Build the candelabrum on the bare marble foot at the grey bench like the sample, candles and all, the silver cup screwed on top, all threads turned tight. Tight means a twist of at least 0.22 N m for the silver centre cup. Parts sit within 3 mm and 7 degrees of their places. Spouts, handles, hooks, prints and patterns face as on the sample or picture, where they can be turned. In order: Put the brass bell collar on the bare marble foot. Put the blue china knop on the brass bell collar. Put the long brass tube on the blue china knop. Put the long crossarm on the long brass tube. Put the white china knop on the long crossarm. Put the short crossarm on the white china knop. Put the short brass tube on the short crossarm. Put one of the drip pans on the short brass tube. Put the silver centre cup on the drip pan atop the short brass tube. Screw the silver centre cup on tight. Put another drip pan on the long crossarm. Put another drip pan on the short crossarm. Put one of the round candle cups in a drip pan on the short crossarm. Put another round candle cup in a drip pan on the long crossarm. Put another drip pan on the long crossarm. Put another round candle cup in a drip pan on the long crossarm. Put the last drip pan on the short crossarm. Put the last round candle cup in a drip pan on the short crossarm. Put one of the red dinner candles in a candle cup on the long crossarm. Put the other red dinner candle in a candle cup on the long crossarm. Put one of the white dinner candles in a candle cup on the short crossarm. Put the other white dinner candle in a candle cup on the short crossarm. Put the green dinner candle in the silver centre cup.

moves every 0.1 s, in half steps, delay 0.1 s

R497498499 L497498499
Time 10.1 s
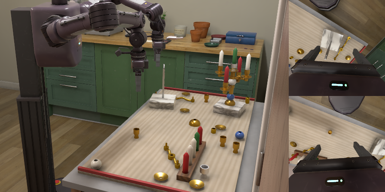C520 R495619613500600500494500600110e466534548 L519619715500600500494500600110e458528752

L500494500500502500500
L503490503500506500500
R498500501 L508486514499514498500
L511482528499520498500
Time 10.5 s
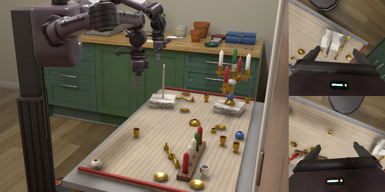C520 R495619613500600500494500600110e466534548 L521617716500600500500500600110e458527752

L514488542499528498500
L514502553501534497464
L512514558501536497500
L507522557499536498500
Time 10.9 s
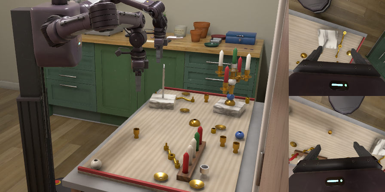C520 R495619613500600500494500600110e466534548 L524617727502600500524500597082e456527754

L504528554500536500500
L505532552502538499500
L504536548503538501500e508528505
L501538547501536502500e511536506
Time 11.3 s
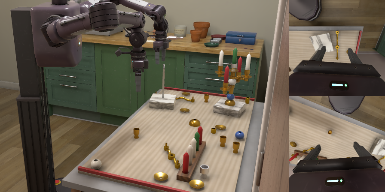C520 R495619613500600500494500600110e466534548 L526625738501600500550500586074e456531756

L500540545503536503500e514538503
L500542543503536503500e516536498
L498544539503536503500e518536495
L498544539506536504500e517536493
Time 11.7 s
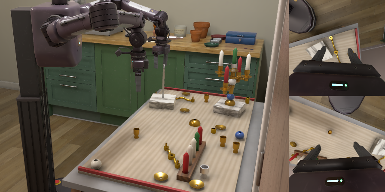C520 R495620613500600500494500600110e466534548 L526634748498600501572500569074e458539757

L497542537508536503500e520536490
L499544535508536503500e519534488
L498546533508536505500e520536486
L497546531510536505500e521536483
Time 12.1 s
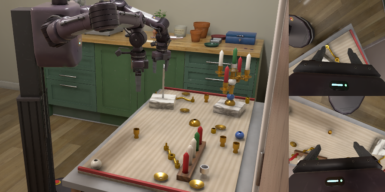C520 R495619613500600500494500600110e466534548 L526645756495600508588500547074e461546756

L498548529510534503500e516534487
L499550526511534502500e515536488
L499548520511532502500e515536488
L496544512510528503500e513536489
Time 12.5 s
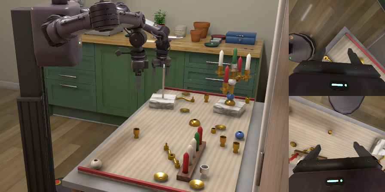C520 R495620613500600500494500600110e466534548 L527656762496599517597500523074e463553754

L498532507507522502500e509530490
L498520501506514500500e509516490
L497508499504506499500e505506492
Le504506494
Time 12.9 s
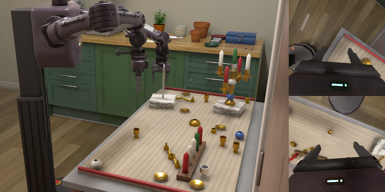C520 R495619613500600500494500600110e466534548 L527661763498598521599500511074e463556754

hold
L497498499500500500500
hold
B502502498
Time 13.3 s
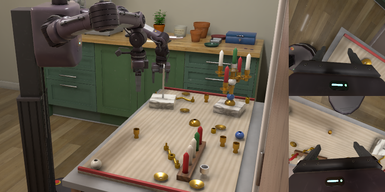C520 R495619613500600500494500600110e466534548 L527662763498598521599500511074e463557754

L496498500 B506508494
B511516489
B517524483
B522531477
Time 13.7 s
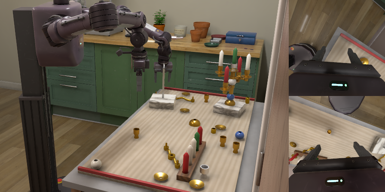C520 R498619615500600500498500600110e467534552 L534661765499598522600500508074e471557758

B527538473
B531543469
B535547465
B538550463
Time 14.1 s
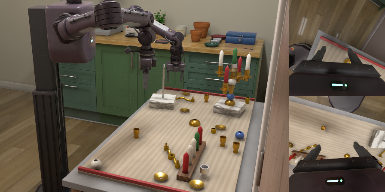C520 R509619626500600500509500600110e470534564 L561662771501598521600500497074e494557769

B539552461
B540553460
B541554460
B540553461
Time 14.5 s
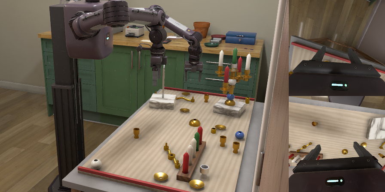C520 R520619635500600500519500598110e476534579 L588662773503598521599500486074e524557780

B538551462
B535547465
B531543468
R494498496 B528538472
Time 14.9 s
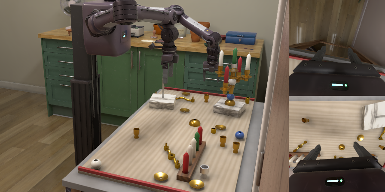C520 R535619644500600500531500595110e482534592 L618662772505598520597500474074e553557786

B523532476
B518525481
B513518487
B507510493
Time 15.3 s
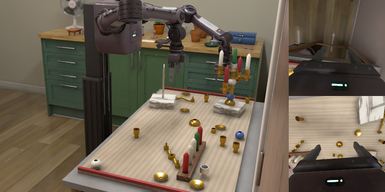C520 R541619647500600500536500593110e486534598 L631662771506598520595500469074e569557788

hold
hold
hold
hold
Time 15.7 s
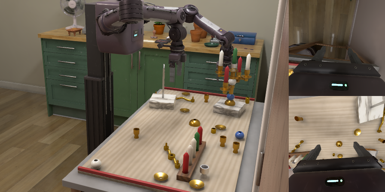C520 R540619646500600500536500593110e487534599 L631661770507598520595500469074e569557788

hold
hold
hold
hold
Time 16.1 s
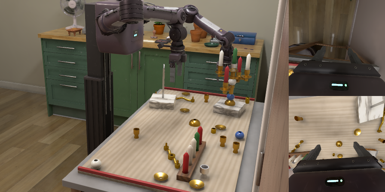C520 R541619647500600500536500593110e487534599 L631662771506598520595500469074e570557788

hold
hold
R501498497500496500500 L495494493500502500500
R507494495500492500500e505486509 L492490486502506499500
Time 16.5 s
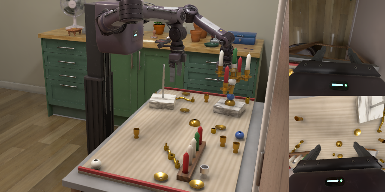C520 R541619646500600500535500594110e487534599 L631661770507598520595500469074e570557788

R514492492500484500500e507474512 L485484473504514499500
R519490488501476502500e508468514 L479480463506522498500
R521490483501470502500e508468516 L473480453506528498500
R525490477501466502500e513478516 L466482447507532497500e500490496
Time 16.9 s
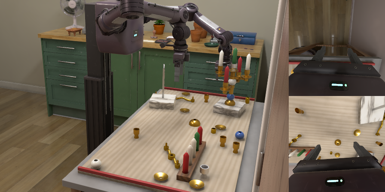C520 R546617643498600500515500599110e488527602 L626658761512597523587500452074e570553788

R527494475501466502500e516490513 L463482444507534495500e499498498
R527498475500464500460e518494514 L461486444507536495500
R527500475500464500460 L459488445507536495500
R527502475499464503460 L459490443505534496500
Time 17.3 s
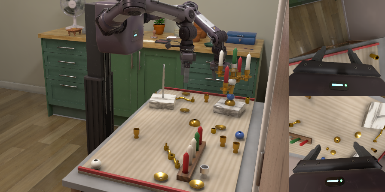C520 R552617638497600500491500600110e491525604 L619655750521595523573500432074e570551788

R525506475499464503500 L459492443504534494500
R527508477499464503460 L457494444504534494500
R527508477499466503464 L457494446504534494500
R525510477499464503500 L457496446503534492500
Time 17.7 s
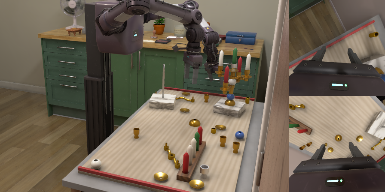C520 R558619633495600499465499594064e496525608 L610654738531593519553500415074e570550784

R523514476497464503500 L457498444503534492500
R525514475496464501500 L459498443503534492500e506496461
R525514477496464501500e532498528 L458500441503534492500e506494459
R525514477497466503500 L460500442503534492500e504496460
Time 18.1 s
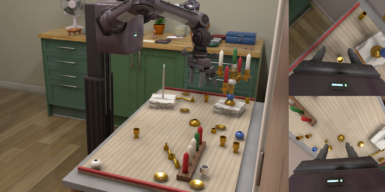C520 R565623626493600495438500578057e501525612 L600654723542590511526500403074e571548777

R527514477497466503500 L460502442502534493500
R525516477495464504500 L462502440502534493500
R526516479493464505500 L462502440502534493500
R526518479493466503500e532524522 L463504439499534492500
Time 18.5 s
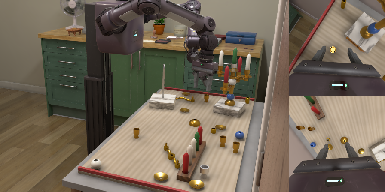C520 R571626622492599490421499561057e508526618 L593654712548588502503501400074e572549769

R526518479494466502500e531528518 L465506437499536492500
R525518477493464503500e530526521 L465504437499536492500
R525516477491464504500e530528523 L464504435497534493500
R526518479491466504500 L466506436497534493500
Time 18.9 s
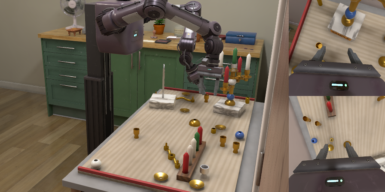C520 R578631616493598481406499535057e513531621 L584656695552584486473500404074e571550761

R528518478490466502500 L470506434497534493500
R528518478490466502500e519530516 L472506434497534493500
R528516478489466500500e519536510 L471506432497534493500
R528518478489466500500e517534511 L471506432495534493500
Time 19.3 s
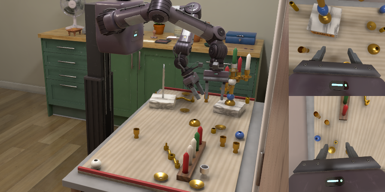C520 R584635611497596474401500512057e517537625 L579658682551582473452501412074e570551753

R528518478489466500500e515532511 L473506431495536493500e497514482
R529518480487466499500e512532508 L475508430495536493500e496524491
R529518480486466497500e510532505 L477508430494534496500e499528492
R527520481488466496500e507530502 L477508430494534496500e498522490
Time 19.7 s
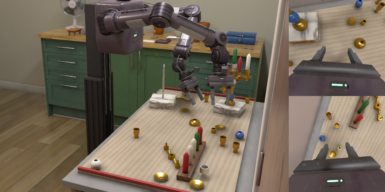C520 R591639606505594465401500486057e519542625 L573660666545578457430501428074e569555749

R528520478488468496500e504530499 L479510429493536494500e496528489
R526520479488468496500e503532497 L481510428492536495500e493530488
R527522481487466494500e499530492 L481510430492536497500e493532488
R526524484487468494500e496528489 L482512432492534497500e493532483
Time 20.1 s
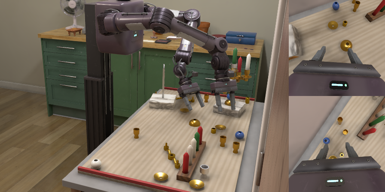C520 R598645601519589459409500458057e519547623 L569663648533574441412500452074e568561746

R519524488489472494500e494530485 L485512439492530497500e491534482
R514522492491476493500e492528484 L489512449495526498500e490536487
R506518498494482496500e493524488 L493510466496518500500e493530492
R501512502497488497500e494520496 L493510483497510499500e493516494
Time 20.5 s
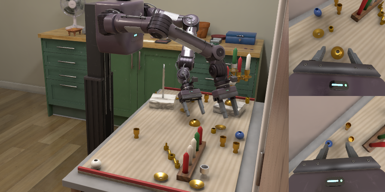C520 R601650599528586458417500445057e517552619 L567665638523571434406500467074e566568743

Re499512498
hold
R499496503
L501498502
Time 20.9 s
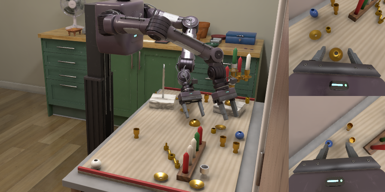C520 R601650599530586458418500443057e516553618 L566666637523571433405501468074e566569742

hold
hold
hold
R497496503 L497496503
R496496506 L498496505
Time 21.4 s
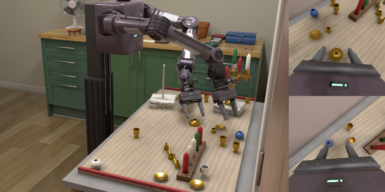C520 R601650599530586458418500443057e516553618 L566666637523571433405500468074e566569742

hold
R497496503
hold
hold
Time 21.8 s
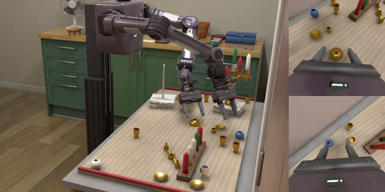C520 R601650599530586458418500443057e516553618 L567666638523571433405500468074e566568743

L499506503498502501500
L499518503e495526504
L499530503e492540501
L499538503e489540498
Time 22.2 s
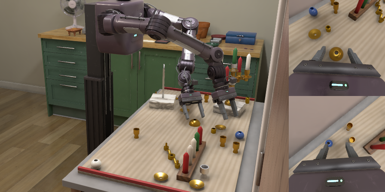C520 R601650599530586458418500443057e516552618 L567670638522571433405500469074e565573743

L497534503
L497520503
L499508503
hold
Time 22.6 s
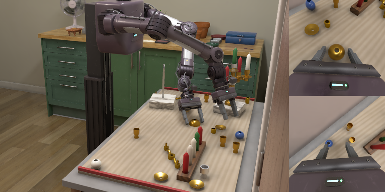C520 R601650599530586458418500443057e516552618 L567675638522571433405500469074e564577743

L499498503
L499498503500500500475
hold
hold
hold
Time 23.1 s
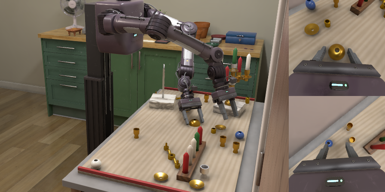C520 R601650599530586458418500443057e516552618 L567675638522571433405500469057e564577743

hold
hold
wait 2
R499494503498498501500 L498486501
R499488503497494499500e495508493 L497472503500504500500
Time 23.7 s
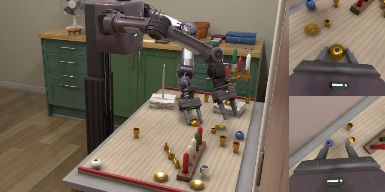C520 R601650599530586458418500443057e516552618 L566675638522571433405500469058e564577743

R504480505497486497500e487506484 L492448514500514500500
R508476505497478497500 L487434528500524500500
R519476510494472496500 L481420544498532501500e528442560
R526482511494468496500e492502490 L475416557497536499500e526450578
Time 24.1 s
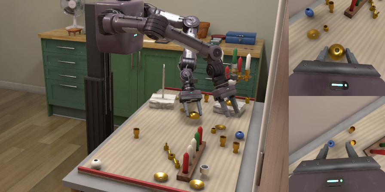C520 R604646600539583461430500428057e512551614 L563660645508571430401500488058e569566751

R531494514495466493500e493516488 L475412557497538499500
R531508509495466493500e493520494 L473410551500538500500
R526518505495464493500 L471408546500538500500
R520522501497466493500 L468406540500538500500e497428548
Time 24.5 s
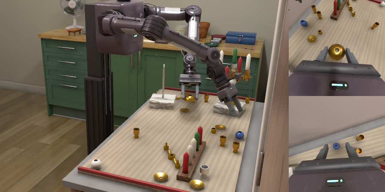C520 R611647602551580469449499414057e510553612 L559644655491571430401500513058e572552767

R513526501497466493500e487532484 L466404539500538500500e493432537
R508530503496466491500e480546482 L463410542500538500500e489438539
R504532500496466491500e482544486 L461416549498538501500e485446544
R506530500499466492500e488538492 L457422555498538501500e482450543
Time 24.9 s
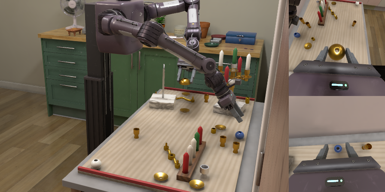C520 R613654602562576482472499404057e506560608 L551624664472571435408500540058e569537776

R503530503499466492500e490540495 L453436566500538500500
R501528502498466490500e490540497 L452446575500538500500
R498524501499470492500e494534502 L450460582500538500500
R496520501500476494500 L448470587501540502500e484496553
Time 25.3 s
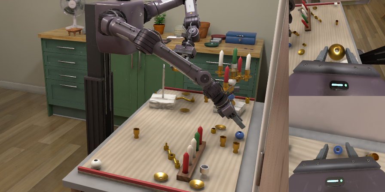C520 R614661601569572498497499400057e503567606 L541613679455571446423501564058e565528787

R497514503500484496500 L449482590501540502500
R499510503501490497500 L451490590498538501500e484508543
R499504503 L456496581498534501500e487510539
L463500570501528502500
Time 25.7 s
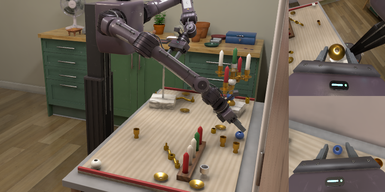C520 R614664602570571504506500400057e503570607 L531611698442571460444501583058e561530798

L473504551501520502500
L484506530500512500500e500508506
L492504514500506500500
R498498501
